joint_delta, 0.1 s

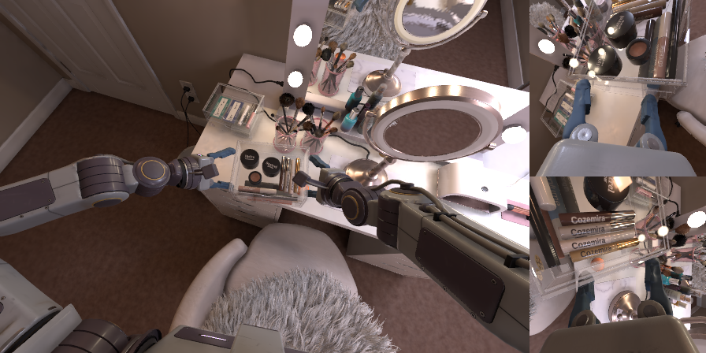R joints 155 -5 12 125 -15 8 94, 418 -70 933, 52 40 -76, 81 6 59, 72. L joints 127 63 47 128 20 0 53, 402 131 933, 47 -66 -59, -81 -5 -58, 72. Torso joints 475. Base. Camera 215 10 1412, 36 6 -93, 17 -98 0

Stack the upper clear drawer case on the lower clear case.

R498499506496495500499500 L496490504498493500504500 B502509495
